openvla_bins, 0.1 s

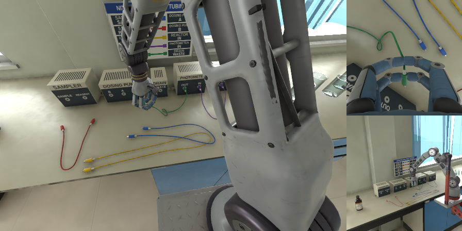R -124 -45 634, 5 69 72, -58 61 -54, 0, tips 18 -5 129, 18 4 130, -18 11 128, -18 -11 127. Base. Head -9 49. Camera 538, 0 -66 -75

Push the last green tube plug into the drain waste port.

136 125 133 128 144 144 0 128 128 128 128 128 128 128 128 128 128 128 128 128 128 128 128 128
